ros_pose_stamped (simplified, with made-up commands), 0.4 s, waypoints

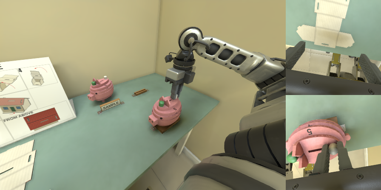R 306 -355 135, 1 0 -100, 3 -100 0, 17. L 320 212 242, 0 0 -100, 0 -100 0, 110. Base. Head -35 35. Camera 111 -50 369, 67 -47 -57, -57 -82 0
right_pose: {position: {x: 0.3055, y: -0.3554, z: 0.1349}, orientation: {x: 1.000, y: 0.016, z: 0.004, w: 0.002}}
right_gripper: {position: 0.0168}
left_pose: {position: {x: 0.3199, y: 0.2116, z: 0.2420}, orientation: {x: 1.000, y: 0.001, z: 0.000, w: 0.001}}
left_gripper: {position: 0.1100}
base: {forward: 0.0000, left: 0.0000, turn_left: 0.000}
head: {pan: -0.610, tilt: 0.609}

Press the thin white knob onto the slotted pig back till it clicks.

right_pose: {position: {x: 0.3055, y: -0.3556, z: 0.1365}, orientation: {x: 1.000, y: 0.016, z: 0.001, w: 0.001}}
right_gripper: {position: 0.0000}
left_pose: {position: {x: 0.3207, y: 0.2109, z: 0.2421}, orientation: {x: 1.000, y: 0.001, z: 0.000, w: 0.000}}
base: {forward: -0.0001, left: 0.0000, turn_left: 0.000}
head: {pan: -0.609, tilt: 0.609}
